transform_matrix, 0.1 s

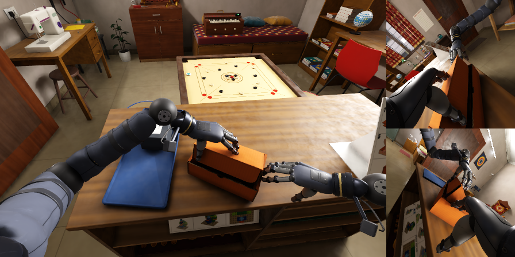R 448 -179 59, 11 42 -90, 21 87 44, 96, tips 15 -12 123, 21 103 125, 4 109 124, -13 107 122, -28 104 102. L 479 27 126, 6 -27 -96, -22 94 -28, 96, tips 18 14 123, 19 -107 124, 4 -106 125, -13 -107 122, -28 -104 102. Base. Head 14 44. Camera 127 19 572, 70 17 -69, 24 -97 0
right matrix: -0.972 0.206 0.115 0.448 0.235 0.874 0.424 -0.179 -0.013 0.439 -0.898 0.059; gripper: 0.096; thumb: 0.015 -0.012 0.123; index: 0.021 0.103 0.125; middle: 0.004 0.109 0.124; ring: -0.013 0.107 0.122; little: -0.028 0.104 0.102
left matrix: -0.974 -0.218 0.062 0.479 -0.227 0.936 -0.268 0.027 0.000 -0.275 -0.961 0.126; gripper: 0.096; thumb: 0.018 0.014 0.123; index: 0.019 -0.107 0.124; middle: 0.004 -0.106 0.125; ring: -0.013 -0.107 0.122; little: -0.028 -0.104 0.102
base: 0.000 0.000 0.000
head: 0.239 0.769

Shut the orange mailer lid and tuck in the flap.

right matrix: -0.973 0.211 0.095 0.448 0.231 0.889 0.395 -0.179 -0.002 0.406 -0.914 0.051; gripper: 0.090; thumb: 0.014 -0.011 0.123; index: 0.022 0.108 0.123; middle: 0.004 0.098 0.128
left matrix: -0.986 -0.162 0.040 0.471 -0.167 0.955 -0.247 0.028 0.002 -0.250 -0.968 0.111; thumb: 0.012 0.011 0.124; index: 0.021 -0.104 0.124; ring: -0.012 -0.106 0.122
